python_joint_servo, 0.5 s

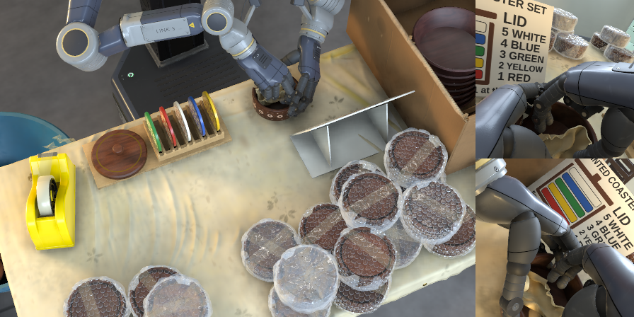R joints 29 64 -81 97 41 -66 37, 522 -5 39, 7 4 -100, 86 51 8, 45, tips 15 17 125, 23 77 125, 6 77 125, -10 40 66, -21 39 60. L joints 0 16 -4 96 46 -66 20, 519 5 39, -4 -82 -57, -100 6 -2, 96, tips 17 5 125, 29 -127 113, 5 -115 123, -13 -113 119, -28 -98 105. Torso joints 425. Camera 1364 -508 1408, -46 22 -86, 46 89 -2
right.servo_j([0.499, 1.120, -1.422, 1.701, 0.719, -1.158, 0.638])
right.gripper.move(0.045)
right.move_thumb(0.015, 0.017, 0.125)
right.move_index(0.023, 0.077, 0.125)
right.move_middle(0.006, 0.077, 0.125)
right.move_ring(-0.010, 0.040, 0.066)
right.move_little(-0.021, 0.039, 0.060)
left.servo_j([-0.004, 0.279, -0.071, 1.682, 0.799, -1.149, 0.348])
left.gripper.move(0.096)
left.move_thumb(0.017, 0.005, 0.125)
left.move_index(0.029, -0.127, 0.113)
left.move_middle(0.005, -0.115, 0.123)
left.move_ring(-0.013, -0.113, 0.119)
left.move_little(-0.028, -0.098, 0.105)
torso.move(0.425)

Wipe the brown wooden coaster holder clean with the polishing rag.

right.servo_j([0.465, 1.116, -1.440, 1.656, 0.699, -1.184, 0.699])
right.move_thumb(0.015, 0.018, 0.124)
right.move_middle(0.007, 0.077, 0.125)
left.servo_j([-0.005, 0.281, -0.073, 1.675, 0.794, -1.157, 0.356])
left.move_thumb(0.014, -0.029, 0.126)
left.move_index(0.031, -0.128, 0.112)
left.move_middle(0.004, -0.091, 0.126)
left.move_ring(-0.012, -0.104, 0.122)
left.move_little(-0.027, -0.097, 0.106)
